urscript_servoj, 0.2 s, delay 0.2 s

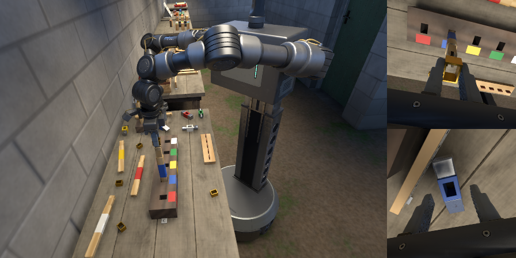R joints 69 78 -116 118 -49 -24 25, 278 -476 61, 0 0 -100, -99 -12 0, 56. L joints 109 -18 -124 61 -62 35 -49, 565 -67 302, 0 0 -100, -66 -75 0, 22. Torso joints 779. Base. Camera 878 505 818, -54 -60 -59, -72 69 -5
servoj([1.1994, 1.3590, -2.0203, 2.0565, -0.8471, -0.4153, 0.4327]) # right
rq_move(125) # right
servoj([1.9101, -0.3128, -2.1602, 1.0719, -1.0853, 0.6048, -0.8514]) # left
rq_move(203) # left
set_torso([0.779])
set_base([0.000, 0.000, 0.0000])

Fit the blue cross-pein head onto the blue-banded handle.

servoj([1.1455, 1.3208, -2.0297, 1.9940, -0.7745, -0.4153, 0.3983]) # right
servoj([1.8899, -0.3135, -2.1662, 1.0672, -1.0791, 0.5893, -0.8440]) # left
rq_move(255) # left
set_base([0.000, 0.000, 0.0001])
